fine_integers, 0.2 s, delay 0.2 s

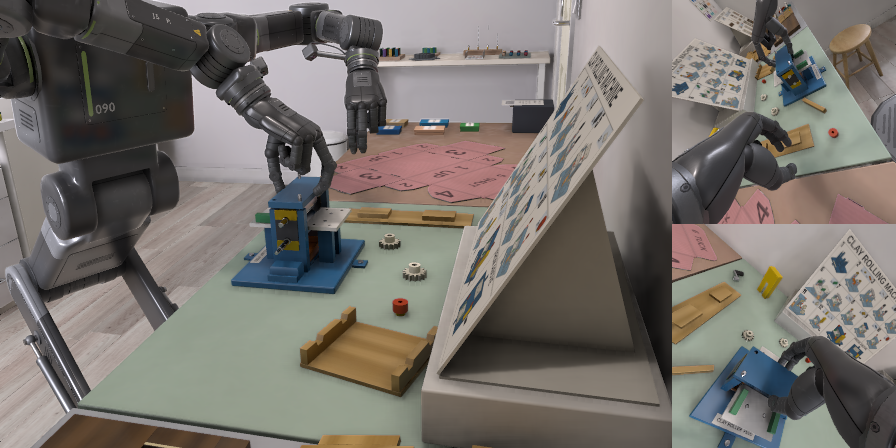R 460 84 127, 2 0 -100, 87 49 1, 47, tips 15 14 124, 24 76 125, 7 76 125, -10 40 58, -20 38 54. L 328 346 123, 0 0 -100, -71 71 0, 26, tips 15 -26 124, 24 -67 125, 6 -67 125, -10 -40 66, -21 -39 59. Base. Camera 1171 -513 402, -69 64 -34, 70 72 -5
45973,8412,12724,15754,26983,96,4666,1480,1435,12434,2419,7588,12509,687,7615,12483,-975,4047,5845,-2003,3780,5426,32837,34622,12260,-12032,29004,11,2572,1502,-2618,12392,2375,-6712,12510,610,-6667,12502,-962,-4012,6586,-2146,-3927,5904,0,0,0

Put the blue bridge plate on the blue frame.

45967,8399,12323,15765,26977,105,3317,1525,1832,12383,2423,7438,12457,684,7469,12432,-1040,4004,5823,-2103,3780,5426,32832,34623,12245,-12033,29002,19,2556,1517,-2609,12391,2362,-6702,12571,607,-6674,12499,-963,-4015,6548,-2131,-3932,5910,7,-14,-1
